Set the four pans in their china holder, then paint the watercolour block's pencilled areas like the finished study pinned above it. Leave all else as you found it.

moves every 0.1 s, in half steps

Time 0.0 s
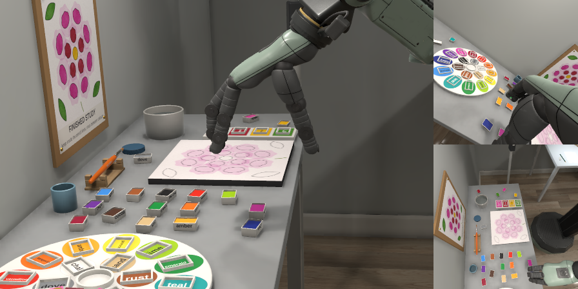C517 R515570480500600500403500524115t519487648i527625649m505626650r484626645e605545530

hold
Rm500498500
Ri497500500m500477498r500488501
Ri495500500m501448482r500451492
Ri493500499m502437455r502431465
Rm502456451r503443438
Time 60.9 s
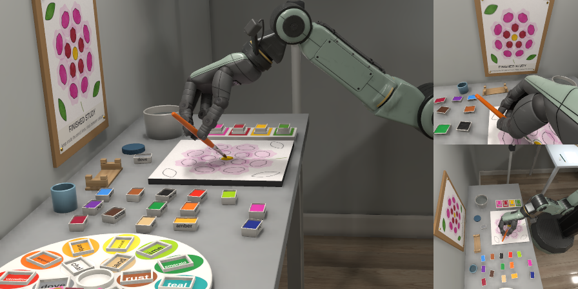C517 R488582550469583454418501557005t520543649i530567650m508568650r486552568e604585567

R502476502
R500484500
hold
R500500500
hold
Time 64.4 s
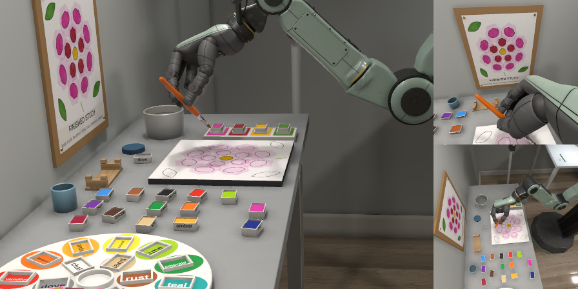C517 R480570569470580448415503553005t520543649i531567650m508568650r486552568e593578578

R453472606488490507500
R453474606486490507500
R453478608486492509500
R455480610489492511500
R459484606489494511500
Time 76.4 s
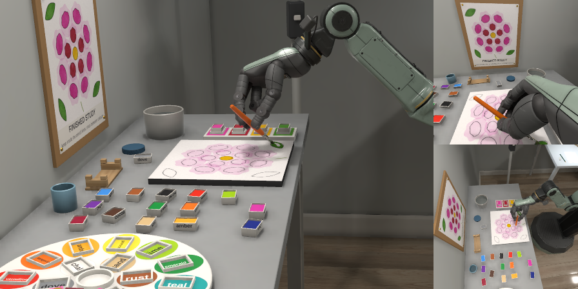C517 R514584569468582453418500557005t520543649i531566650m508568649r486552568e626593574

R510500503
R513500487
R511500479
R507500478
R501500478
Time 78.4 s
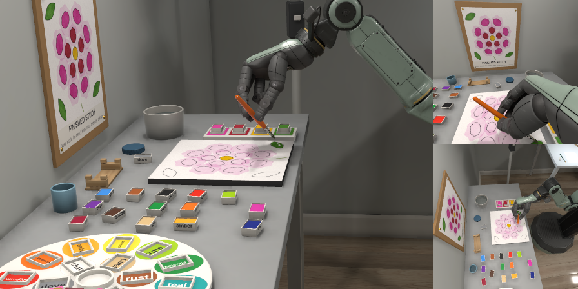C517 R515579567468582453418501557005t520542649i531566650m508568650r486552568e623592574

R480466427508498494500
R477476403510498492500
R478486389
R482496387
R487510395494500504500
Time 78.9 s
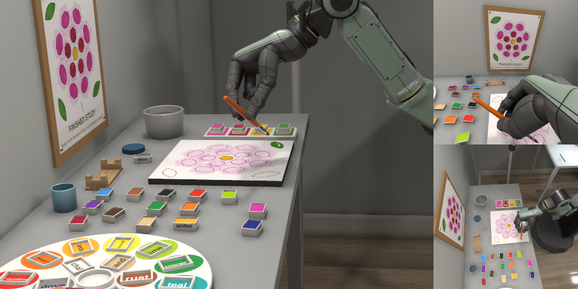C517 R510574542473586458417501556005t520542649i531566650m508568650r486552568e612588563

R489524408488502509500
R491534436490502508500
R492534464494500506500
R497522484
hold
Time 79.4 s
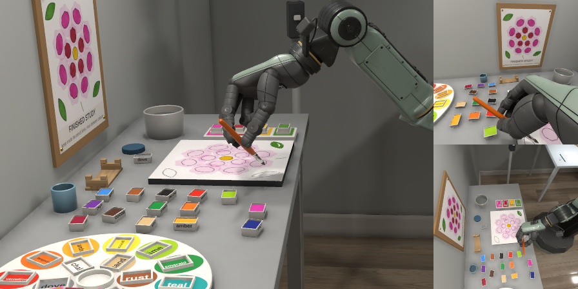C517 R507581526468582453418500557005t520542649i531566650m508568650r486552568e617590560

hold
hold
hold
R498512492
R499524484
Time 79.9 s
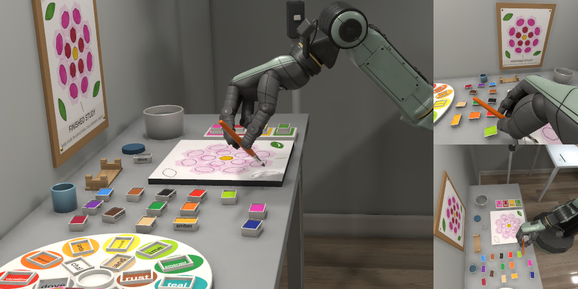C517 R507582525468582453418500557005t520542649i531566650m508568650r486552568e618590560

R509518486
R522506493
R528500495
R526500493t505518494
R507500490
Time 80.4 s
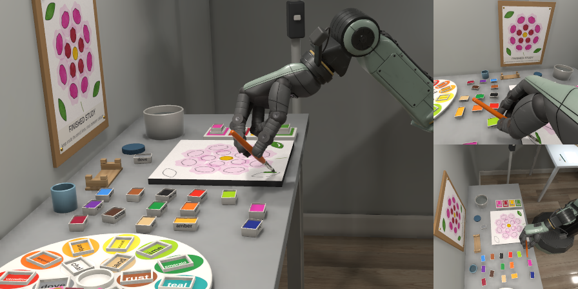C517 R512584522468582453418500557005t520542649i531566650m508568650r486552568e622591560

R489502489
R481500487
R479500485
R475500487
R474500493
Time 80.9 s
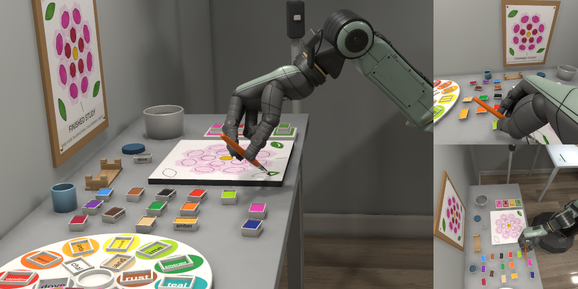C517 R508584519468582453418501557005t520542649i531566650m508568649r486552568e618590558

R472498499
R474500503
R476500505
R480500509
R497500510
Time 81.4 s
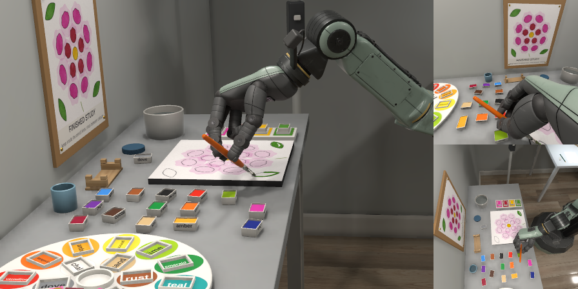C517 R501584520468582453418501557005t520542649i531566650m508568649r486552568e613588557

R513500513
R521500515
R523500513
R524500509
R524500505
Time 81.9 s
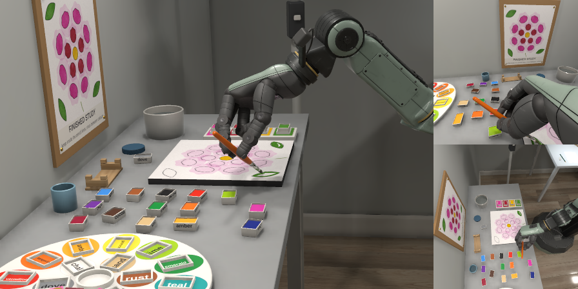C517 R506584523468582453418500557005t520542649i531566650m508568649r486552568e618590559

R524500499
R524500493
R514502491
R502500492
R488500491
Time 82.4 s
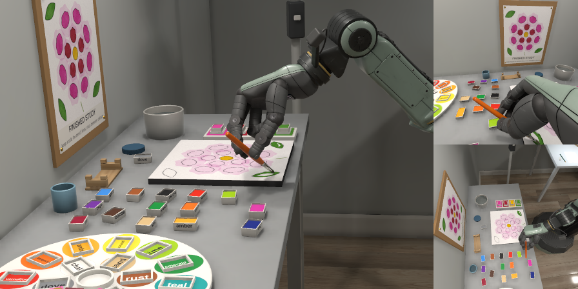C517 R510584522468582453418500557005t520542649i531566650m508568649r486552568e621591559

R479500489
R476500491
R476500495
R474498501
R476500505
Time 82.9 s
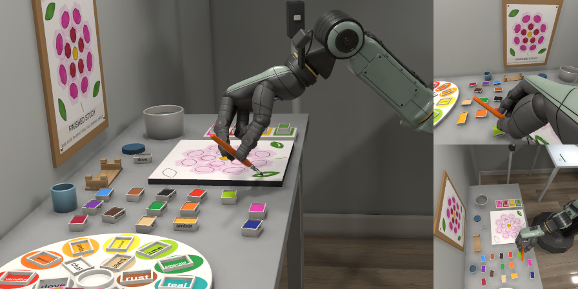C517 R504584520468582453418500557005t520542649i531566650m508568649r486552568e616589557

R494500506
R514500509
R522500509
R522500507
R522502501
